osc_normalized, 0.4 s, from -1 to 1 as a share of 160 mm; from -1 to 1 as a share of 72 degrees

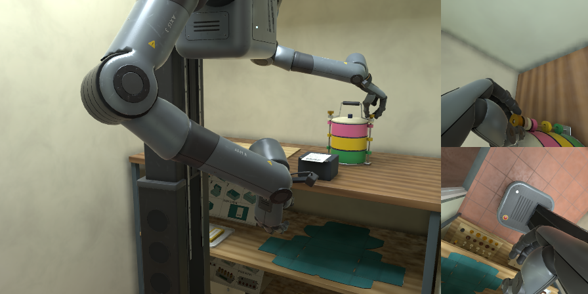R 190 -6 886, 14 92 -36, -29 -31 -91, 35, tips 17 21 124, 26 72 125, 6 73 124, -15 73 121. L 380 718 1046, -15 25 -96, -86 -50 1, 17, tips 17 -30 123, 25 -64 125, 6 -64 124, -13 -42 57. Base. Camera 356 -883 1244, -35 91 -21, 93 36 -1

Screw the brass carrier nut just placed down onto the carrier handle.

[0.000, 0.000, 0.000, 0.000, 0.000, 0.000, 0.28, 0.000, 0.000, 0.000, 0.000, 0.000, 0.000, 0.000, 0.000, 0.000, 0.000, 0.000, 0.000, 0.011, -0.001, -0.001, 0.002, 0.003, 0.430, 0.53, -0.003, 0.066, 0.013, 0.004, -0.055, 0.010, 0.000, -0.045, 0.011, 0.000, 0.000, 0.000, 0.000, 0.000, 0.000]
